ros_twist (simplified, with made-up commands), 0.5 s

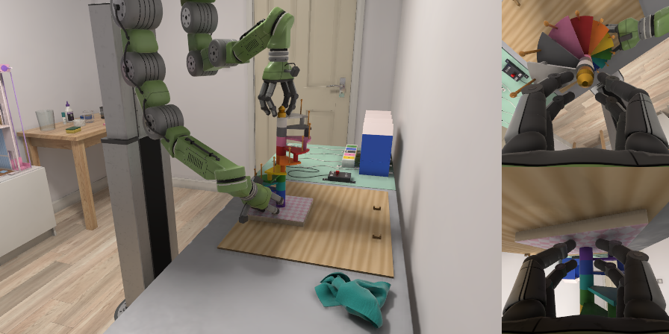R 468 -146 830, 20 76 -61, -97 26 0, 28, tips 18 -21 146, 18 23 146, -18 22 146, -18 -22 146. L 470 -69 1122, 0 0 -100, -63 -77 0, 34, tips 18 25 147, 18 -25 147, -18 -25 147, -18 25 147. Base. Camera 762 -1156 1310, -32 89 -31, 94 33 -1

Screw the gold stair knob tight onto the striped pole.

right_twist: {linear: {x: 0.000, y: 0.000, z: 0.000}, angular: {x: 0.00, y: 0.00, z: 0.00}}
right_gripper: {position: 0.028}
right_thumb: {thumb_x: 0.000, thumb_y: 0.000, thumb_z: 0.000}
right_index: {index_x: 0.000, index_y: 0.000, index_z: 0.000}
right_middle: {middle_x: 0.000, middle_y: 0.000, middle_z: 0.000}
right_ring: {ring_x: 0.000, ring_y: 0.000, ring_z: 0.000}
left_twist: {linear: {x: 0.002, y: -0.003, z: 0.000}, angular: {x: 0.00, y: 0.00, z: 0.00}}
left_gripper: {position: 0.022}
left_thumb: {thumb_x: 0.000, thumb_y: -0.012, thumb_z: 0.000}
left_index: {index_x: 0.000, index_y: 0.012, index_z: 0.000}
left_middle: {middle_x: 0.000, middle_y: 0.012, middle_z: 0.000}
left_ring: {ring_x: 0.000, ring_y: -0.011, ring_z: 0.000}
cmd_vel: {linear: {x: 0.000, y: 0.000}, angular: {z: 0.000}}
